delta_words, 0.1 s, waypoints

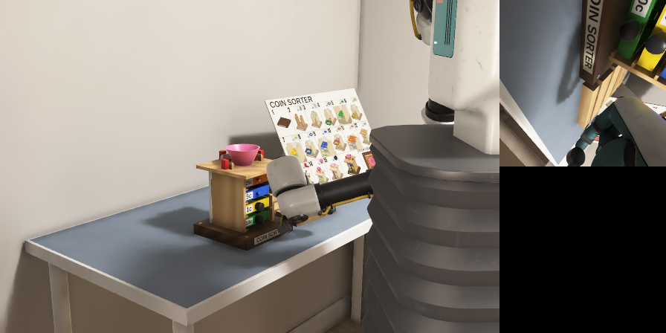R 174 446 1365, 83 38 42, -54 33 77, 8, tips 15 30 125, 15 61 126, 7 44 66, -10 41 59, -22 41 54. Base. Camera 516, 0 24 97, 100 1 0

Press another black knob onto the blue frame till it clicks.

R up 8 near 3 tipnear 1 ccw 6 tipright 13 close 8t501509498i501492498m500500500r500499501l500500500 B500500500
